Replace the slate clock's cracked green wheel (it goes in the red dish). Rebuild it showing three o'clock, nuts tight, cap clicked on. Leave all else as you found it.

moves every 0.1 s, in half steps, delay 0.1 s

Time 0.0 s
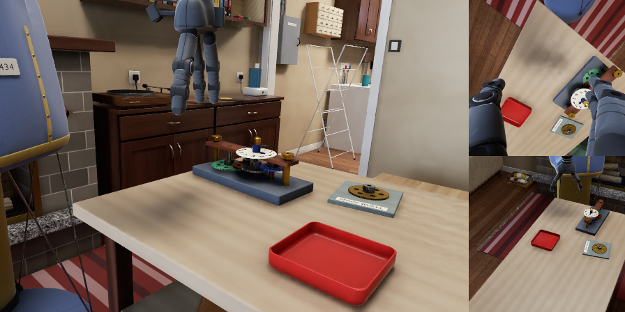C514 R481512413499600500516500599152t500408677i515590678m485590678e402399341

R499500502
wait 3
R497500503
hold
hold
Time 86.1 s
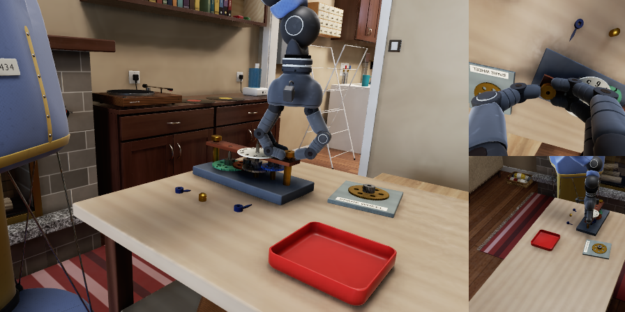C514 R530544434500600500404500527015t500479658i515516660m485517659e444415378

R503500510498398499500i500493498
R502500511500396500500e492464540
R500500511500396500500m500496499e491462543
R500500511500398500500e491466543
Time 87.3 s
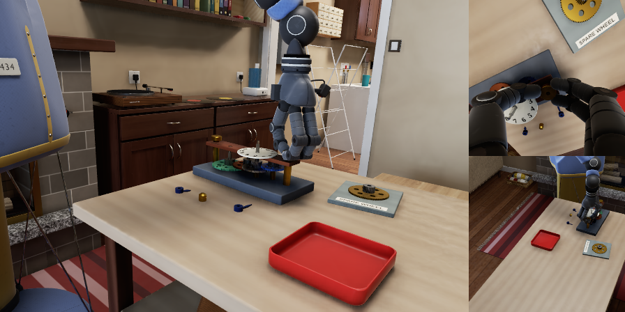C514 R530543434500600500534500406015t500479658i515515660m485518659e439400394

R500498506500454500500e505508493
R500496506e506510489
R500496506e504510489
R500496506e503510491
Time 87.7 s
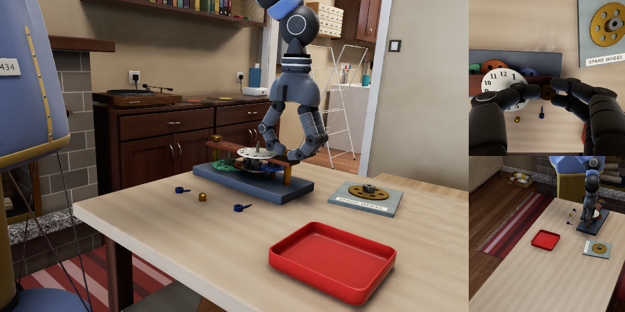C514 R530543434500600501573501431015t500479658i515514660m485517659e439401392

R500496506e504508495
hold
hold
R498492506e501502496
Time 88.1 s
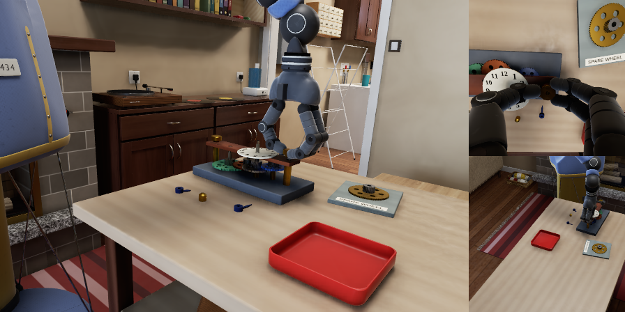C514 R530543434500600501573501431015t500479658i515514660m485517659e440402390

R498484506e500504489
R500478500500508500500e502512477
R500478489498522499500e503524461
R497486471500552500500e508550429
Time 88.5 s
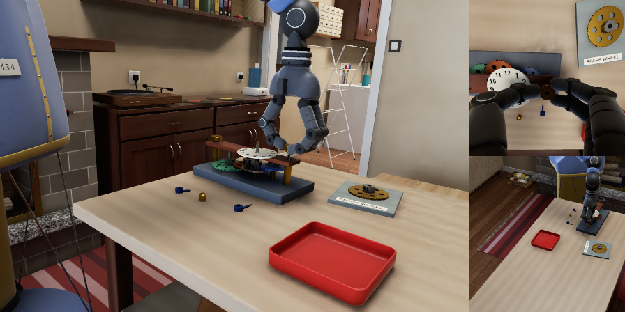C514 R530539435500600501571500430015t500479658i515514660m485517659e439403387

R496498456500580500500e512578407
R496510446500592500500e510582412
R496516446499594502500i500493496m500497499
R497522450499594502500
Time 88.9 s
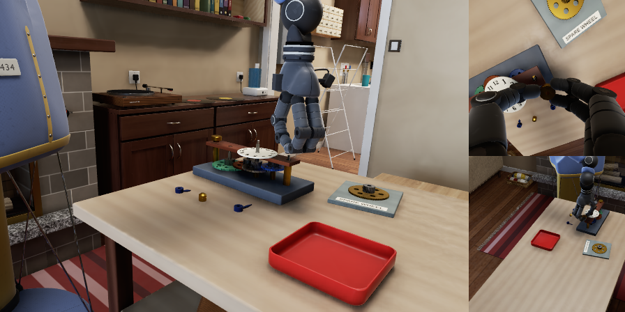C514 R530538427501600500533500406015t500479658i515514660m485517659e440417368

R496532452500594500500
R497550450500592500500
R498564453500582500500
R498572470500554500500
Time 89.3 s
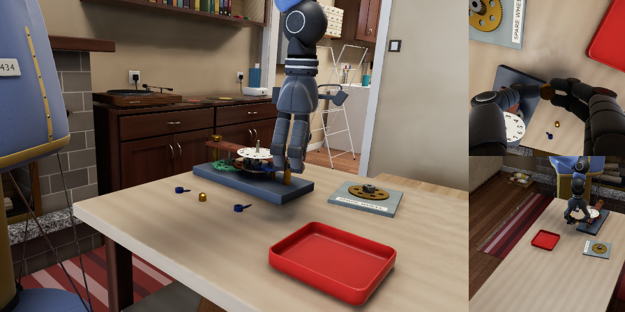C514 R529546413500600500454500411015t500478658i515514660m485517659e440429357

R498570487498528499500e512540489
R498556499e515530501
R499540504e510520501
R497526501500500500500
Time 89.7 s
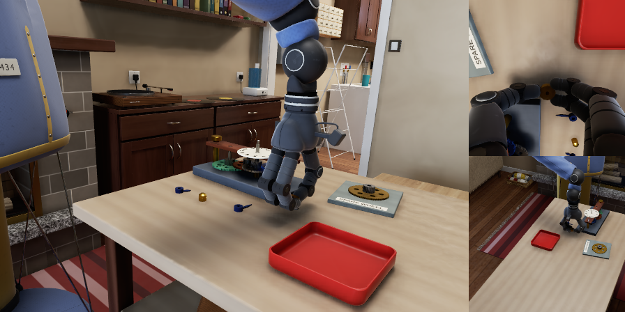C514 R529561409500600500431500427015t500478658i515514660m485517659e442439353

R497516501
hold
hold
hold
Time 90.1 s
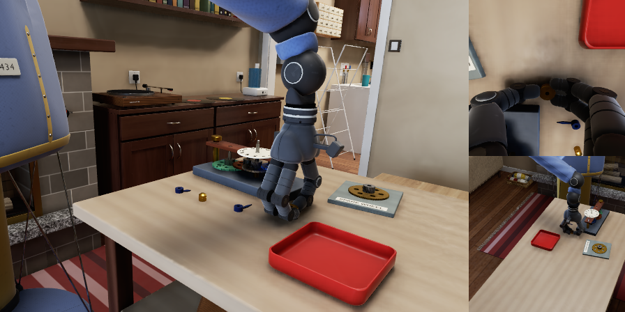C514 R529565409500600500431500427015t500478658i515514659m485517659e443441353

Rt500504498i500495498m500498500
Rt500501499i500498499m500499500
Rt500499500i500501500m500501500
Rt500498500i500502500m500502500
Rt500497500i500503500m500504500
Rt500496500i500504500m500505500
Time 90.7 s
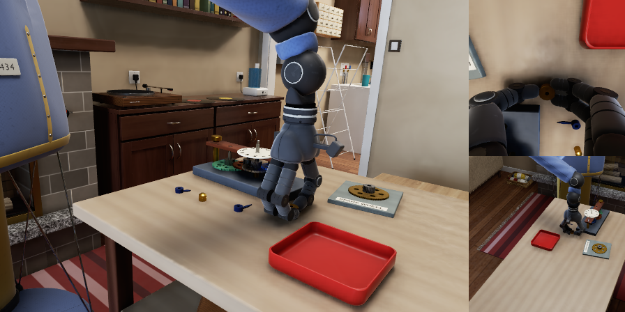C514 R529565409500600500431500427018t500476658i515515659m485518659e443441353

Rt500494501i500511500m500508500
Ri500512501m500508501
Rt500496501i500511501m500507501
Rt500497501i500505501m500502501
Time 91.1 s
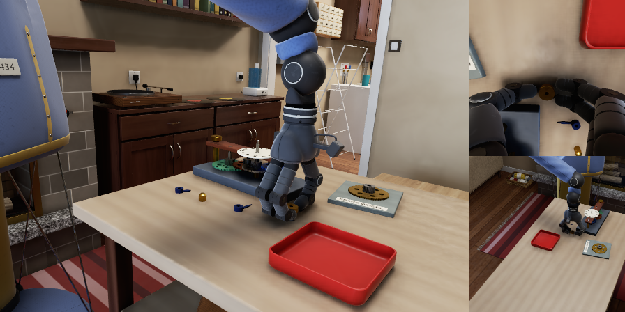C514 R529564409500600500431500427032t500471658i515525659m485526659e443441353

hold
hold
Rt500504500
R499494502t500507498i500498499m500498499
R499484502t500509497i500495498m500495498
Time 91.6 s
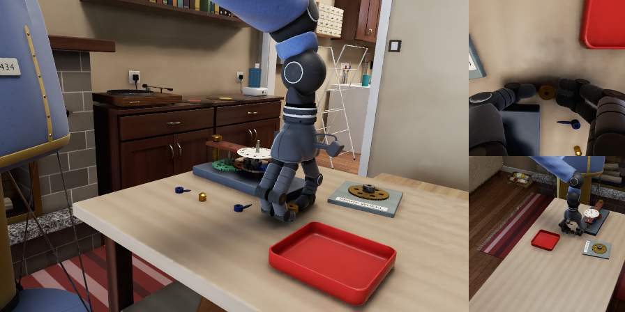C514 R529564409500600500432500427034t500471658i515528660m485527660e443441353

R497470503500502500500t500508497i500494498m500495498
R494456506500508500500
R487438519500528500500t500495503i500502502m500502502
R478426532500552500500i500503502
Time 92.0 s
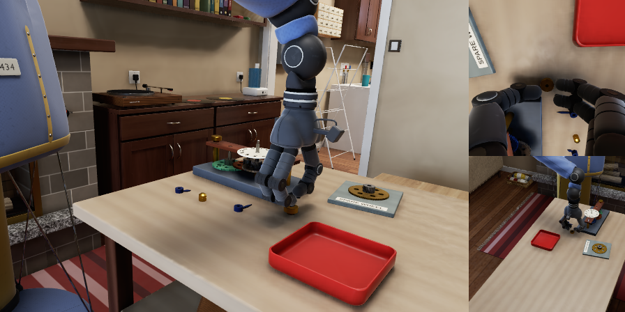C514 R528556410500600500427500431020t500480656i515523658m485522658e441437352

R473430541500570500500e492476506
R469446546500580500500e497484508
R467458550499582502500t500499500e502494507
R468466548499580502500e504500506
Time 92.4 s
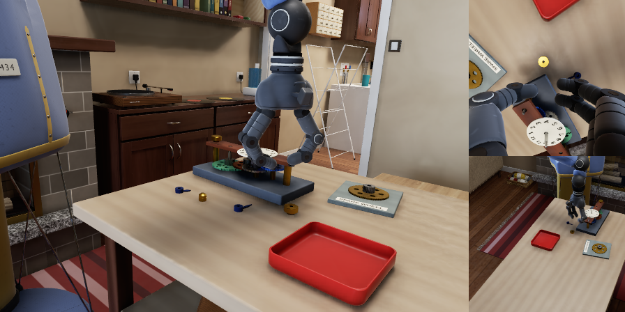C514 R522542419501600500402501480029t500473659i515525660m485525660e439433352

R468474548502580501500e506502506
R468478548502582501500e506502506
R468480548502582501500e509506510
R468486548499578502500e504486518
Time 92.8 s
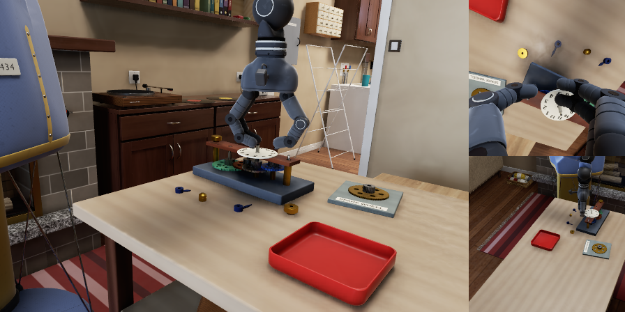C514 R515536429501600500409501541030t500473659i515525660m485525660e439432353

R471488547499574502500e502472524
R471486547502574501500e503484516
R470490542502576501500e507502509
R470494542502574501500e504486518
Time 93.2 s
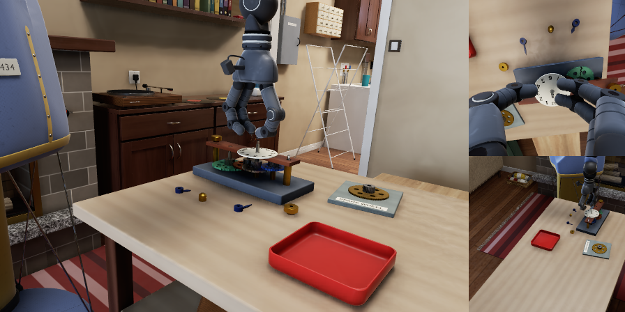C514 R509533439500600500447500585030t500473659i515525660m485525660e440429357

R471494545502576501500e502474524
R467494550500580500500e508490520
R468496548502580501500e512508513
R469500546502576501500e506492519
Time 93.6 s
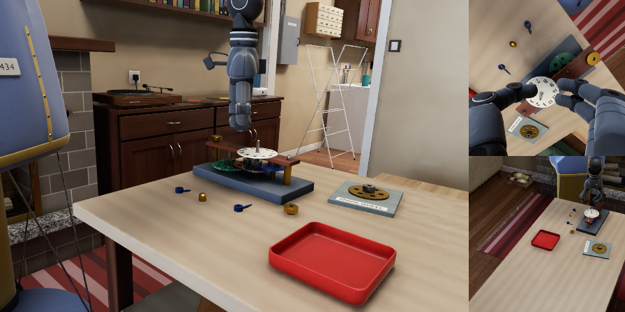C514 R502531449501600499504501600030t500473659i515525660m485525660e442427361

R469500544502574501500e501478526
R469500546502576501500e507492522
R469500546502580501500e514508515
R468506548502582501500e519518517
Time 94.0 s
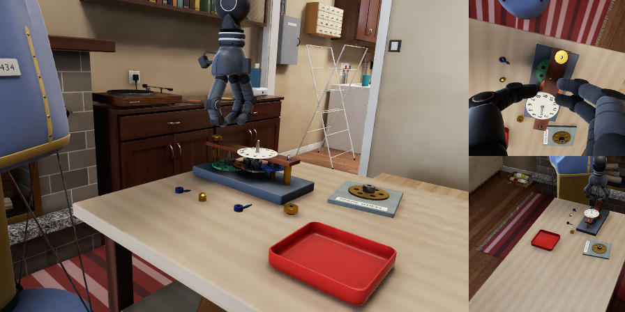C514 R496531459500600500559500580030t500473659i515525660m485525660e443425366

R468512548502582501500e520520520
R469516546502578501500e518516521
R476516538500560500500e510500520
R482520526500540500500e502486520
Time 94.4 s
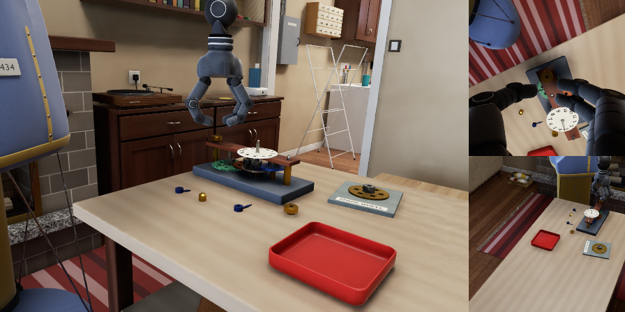C514 R489534469500600500594500533030t500473659i515525660m485525660e448428370

R491514514502522501500e497486509
hold
hold
R500512500500498500500e499496502
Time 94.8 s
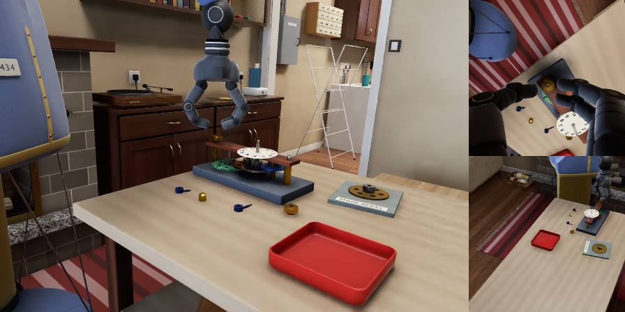C514 R488536471500600500598500519030t500473659i515525660m485525660e448426373

R500522500e498490506
R499530502e497486509
R499532502e500496506
R499524502
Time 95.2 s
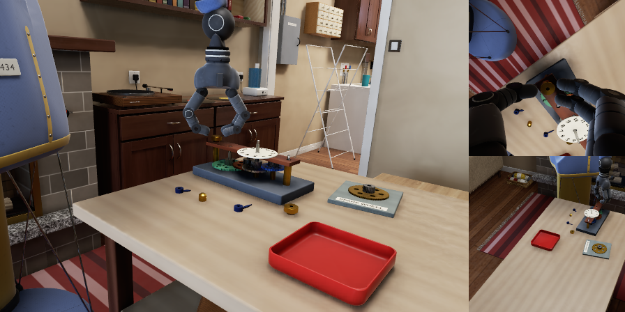C514 R488541471500600500598500520030t500473659i515525660m485525660e448424375

R497516501
R497508501
hold
hold
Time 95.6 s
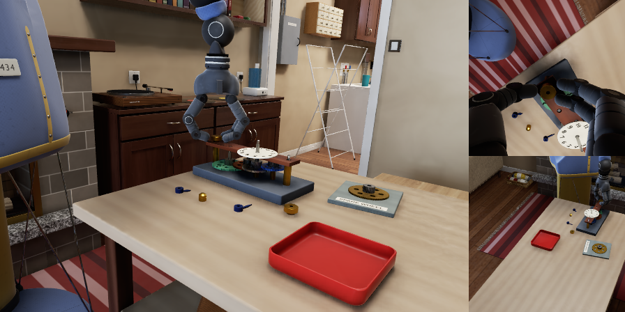C514 R488544471500600500598500520030t500473659i515525660m485525660e449426375

Rt500505500i500496500m500496500
Ri500495500m500495500
R499502502t500505500i500495500m500495500
Rt500503500i500495500m500495500
Rt500498500i500495500m500495500
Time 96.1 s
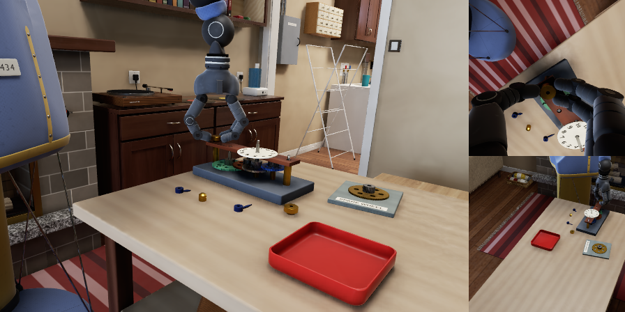C514 R488544471500600500598500520021t500477659i515521660m485520660e449426375

Ri500495500m500499500
Rt500500499i500500499
Rt500505498i500499499m500497498
Rt500508497i500496498m500494497
Rt500506498i500496498m500495498
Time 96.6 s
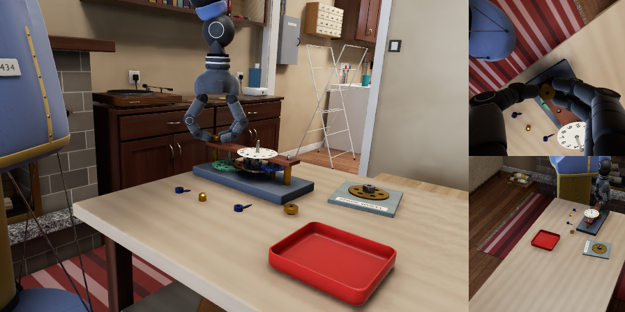C514 R488544471500600500598500520019t500477658i515518660m485519660e449426375

R497500501500496500500i500495498m500494498
R499500502500478500500i500496498
R499500502498456499500t500506497i500495498m500493497
R499500502498432499500t500507497i500495498e493478508
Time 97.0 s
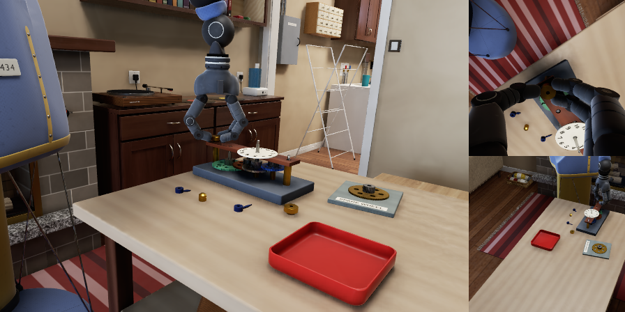C514 R488544471500600501596500527016t500478658i515516659m485518660e449426375

R499500502500416500500t500508496i500495498m500493497
R500500500500408500500t500509496i500494498m500492497e488472509
R500500500500404500500
R501500503498404499500e489472513
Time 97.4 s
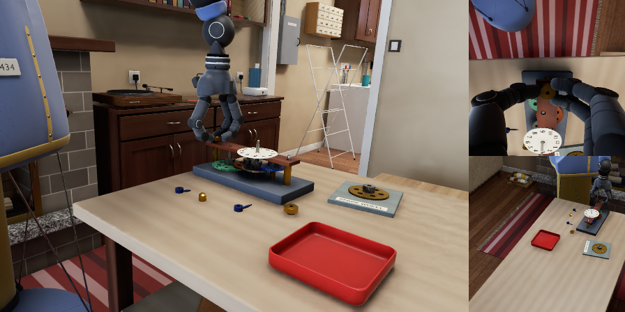C514 R488544471500600500563500577015t500479658i515515659m485517660e447421377

R501500503498404499500
R501500503498404499500e489472513
R501500503500404500500
R502500505500404500500e488470515
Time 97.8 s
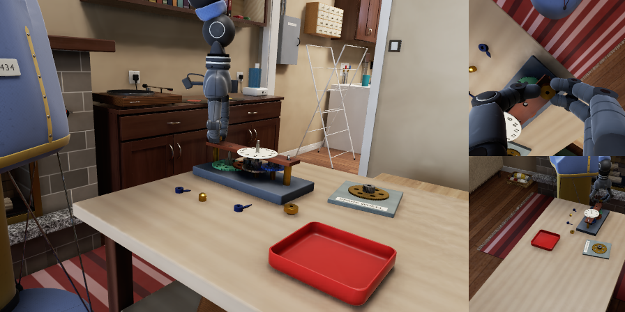C514 R489544470500600500494500600014t500479658i515515659m485517660e445415380

R502500505500404500500
R502500505498404499500e487470519
R502500505498404499500
R502500507498404499500e488470521
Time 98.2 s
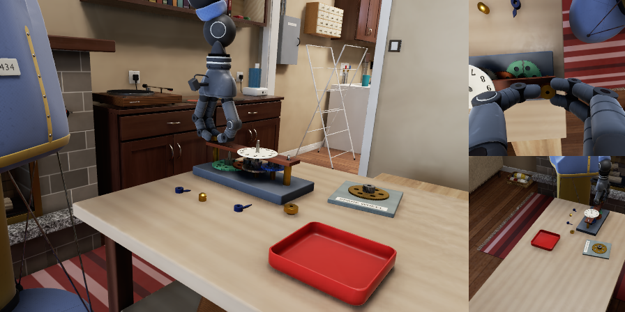C514 R489544470500600500428500570014t500479658i515515659m485516660e443410384

R502500507501404498500e486468521
R500500506501404498500
R500500506498404499500e487472525
R499500508498404499500
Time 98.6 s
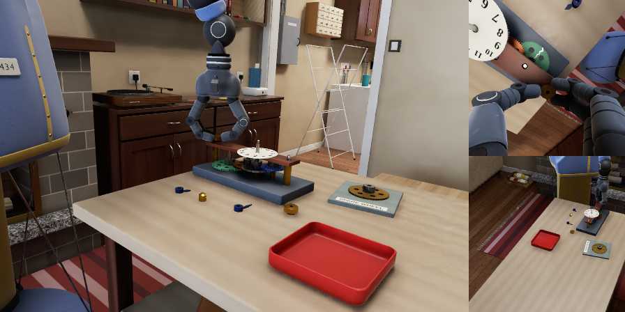C514 R489544471500600500401500512014t500479658i515516659m485516660e440404388

R499500508500404500500e484470526
R497502508500404500500e484468528
R497500508498404499500e486472529
R497500508498404499500e484474526
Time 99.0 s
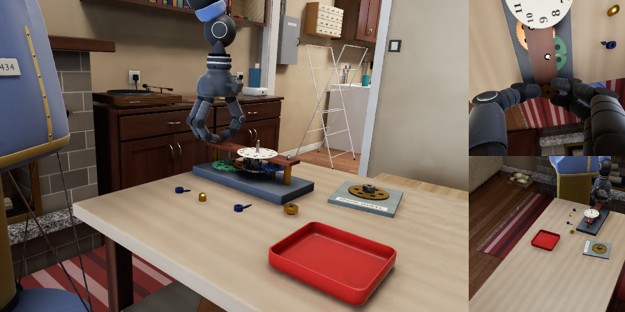C514 R489544471500600500419500442014t500480658i515516660m485517660e437397394

R497500508500404500500e482472526
R495500507500402500500e484472526
R495502507501402498500e484474528
R495502507501404498500e481474529
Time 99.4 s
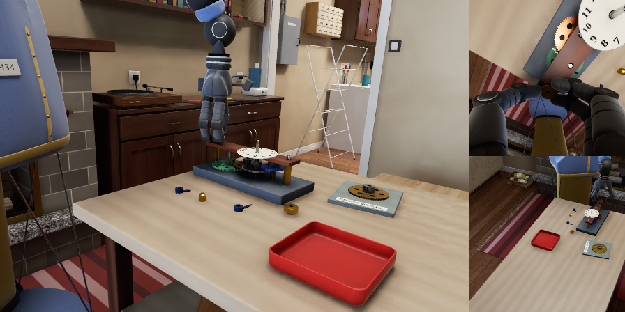C514 R489544471500600500489500401014t500480658i515516660m485517660e434392400

R496500505500404500500e483476530
R496502505500404500500
R496502505498404499500
R497500503498404499500e482476538
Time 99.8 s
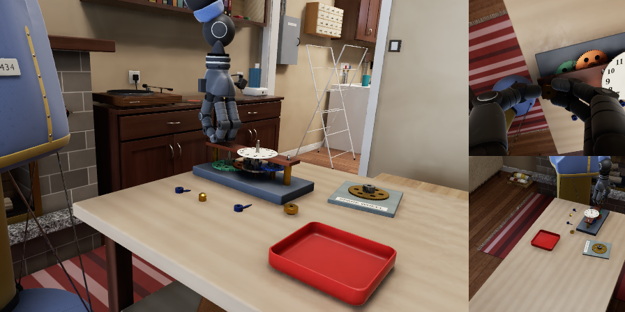C514 R489544471500600500559500420014t500480658i515516660m485517660e431386407

R496502505500426500500
R498502506500466500500
R498500506500492500500
hold
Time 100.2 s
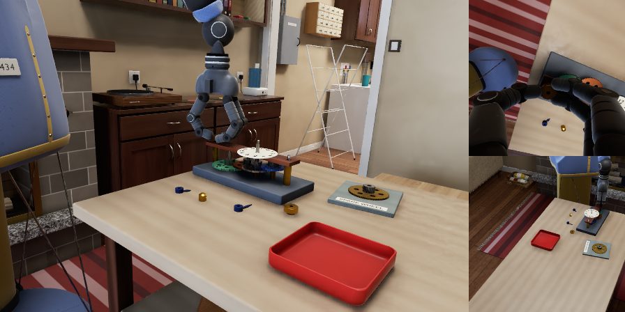C514 R488544471500600500592500460014t500480658i515516660m485517660e428383413

R498502506
Rt500504498i500496499m500495498
R498502506500502500500t500500501i500499500m500499500e505506487
R500502506500510500500t500498500i500501500m500501500e513518471
R500502506500520500500t500497500i500503500m500503500e522528457
